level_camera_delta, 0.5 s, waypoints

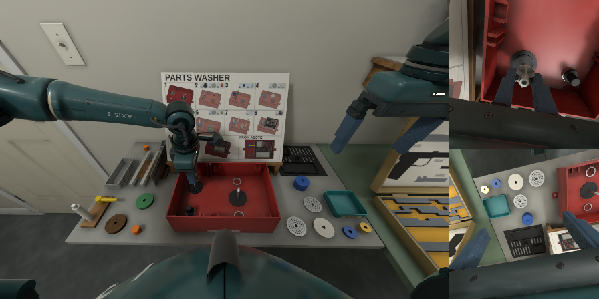R 269 182 212, 0 100 0, -100 0 0, 110. L -101 384 301, 0 100 0, -1 0 -100, 26. Base. Head 0 42. Camera 479, 0 67 74, 100 0 0

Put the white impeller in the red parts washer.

R500500500500500500500 L500512500500500500474 B500500500
